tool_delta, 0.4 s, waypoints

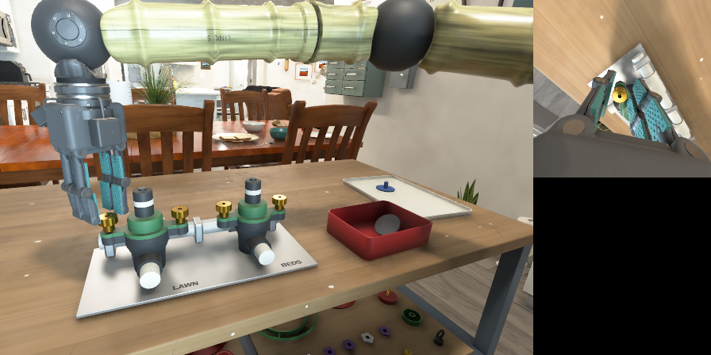R -241 184 411, 0 100 0, 52 0 86, 31. Camera 1105, 1 31 95, 100 -4 0

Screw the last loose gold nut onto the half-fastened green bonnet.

R496489501501500403500
